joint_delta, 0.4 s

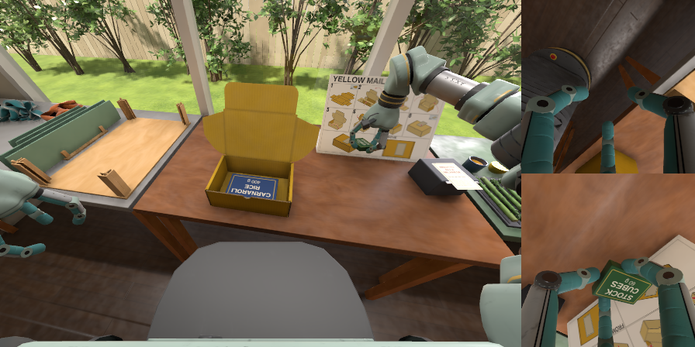R joints 101 44 -95 69 -123 118 160, 586 -361 856, 0 0 -100, 100 9 0, 40, tips 0 -21 142, 30 11 145, -30 11 145. L joints 130 91 -102 132 -127 143 49, 268 419 895, 0 0 -100, 50 87 0, 60, tips 0 38 147, 33 -19 146, -33 -19 147. Torso joints 187. Base. Head 0 46. Camera 105 1 1224, 69 0 -72, 0 -100 0

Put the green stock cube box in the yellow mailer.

R513502496512501511489484t500508496i469489485m531489485 L500500500500500500500501t500500499i500500500m500500500 B500500500
